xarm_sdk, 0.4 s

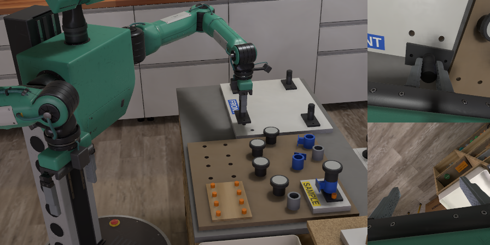R 423 -511 331, 0 0 -100, 0 100 0, 110. L 448 392 105, -1 -1 -100, 52 -85 0, 24. Base. Camera 1037 -1128 942, -42 77 -48, 89 46 -5
right.set_servo_cartesian([423.4, -510.7, 331.3, 179.9, -0.1, -180.0])
right.set_gripper_position(850)
left.set_servo_cartesian([447.6, 392.1, 104.8, 179.8, 0.8, 31.3])
left.set_gripper_position(185)
base.move(0.0, 0.0, 0.0)

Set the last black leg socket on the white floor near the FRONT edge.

right.set_servo_cartesian([423.6, -511.0, 331.1, 179.9, -0.1, -180.0])
left.set_servo_cartesian([447.9, 404.2, 101.7, 179.9, 0.6, 31.2])
left.set_gripper_position(107)
